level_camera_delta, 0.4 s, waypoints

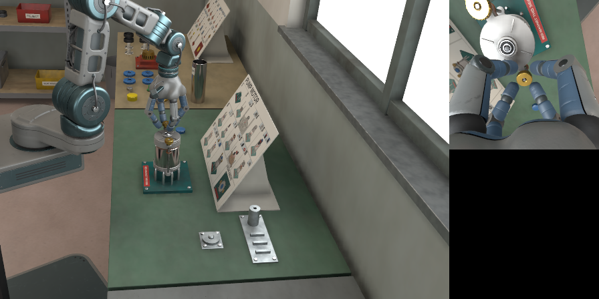R -120 744 1422, 0 100 0, -45 0 89, 33, tips 0 -26 158, 26 0 157, 0 26 157, -26 0 157. Base. Camera 919, 4 50 86, 100 -8 0

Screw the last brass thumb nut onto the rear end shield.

R500500500500397500501t500499499i500500500m500500500r499500500 B500500501
